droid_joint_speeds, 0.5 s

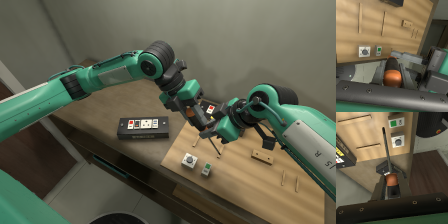R joints 115 65 -113 116 -55 62 131, 507 -227 196, 0 56 -83, -100 1 1, 26. L joints 76 3 -62 96 79 -82 86, 507 -198 224, 0 -58 -81, 0 -81 58, 29. Torso joints 580. Base. Camera 195 -291 635, 56 34 -76, 48 -88 -4

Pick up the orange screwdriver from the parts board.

[0.00, 0.00, 0.00, 0.00, 0.00, 0.00, 0.00, 0.58, 0.00, 0.00, 0.00, 0.00, 0.00, 0.00, 0.00, 0.83, 0.000, 0.000, 0.000, 0.000]
